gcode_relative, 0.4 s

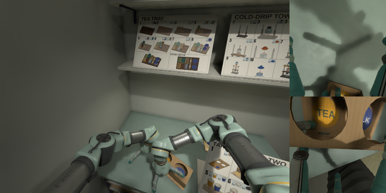R 365 -145 46, -7 -11 -99, -96 -27 10, 142, tips 0 -79 148, 96 58 127, -71 41 146. L 518 -58 18, 11 17 -98, 99 -1 11, 142, tips 0 109 127, 96 -55 129, -96 -55 129. Base. Camera 113 -12 750, 83 -11 -54, -13 -99 0

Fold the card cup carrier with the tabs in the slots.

T1 G91 G1 X0.5 Y-1.5 Z-2.2 A0.1 B-0.1 C-1.6 S142.1
T2 G91 G1 X-0.9 Y1.0 Z-7.0 A-2.7 B1.7 C0.7 S142.1
T2 M100 (middle) -0.2 -1.6 0.4
